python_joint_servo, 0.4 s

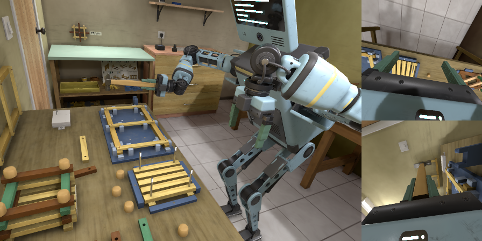R joints 129 64 -122 123 -29 -68 28, 618 -324 136, 99 -5 9, 9 -1 -100, 26. L joints 145 57 -89 99 105 -107 45, 500 329 209, 0 0 -100, 0 100 0, 110. Torso joints 309. Base. Camera 921 743 505, -40 -79 -45, -91 40 11
right.servo_j([2.260, 1.125, -2.128, 2.143, -0.513, -1.186, 0.488])
right.gripper.move(0.026)
left.servo_j([2.539, 0.993, -1.561, 1.734, 1.838, -1.859, 0.783])
left.gripper.move(0.110)
torso.move(0.309)
base.move(0.000, 0.000, 0.000)

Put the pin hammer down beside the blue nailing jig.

right.servo_j([2.158, 1.187, -2.131, 2.051, -0.610, -1.030, 0.583])
right.gripper.move(0.000)
left.servo_j([2.539, 0.994, -1.561, 1.736, 1.838, -1.858, 0.784])
torso.move(0.310)
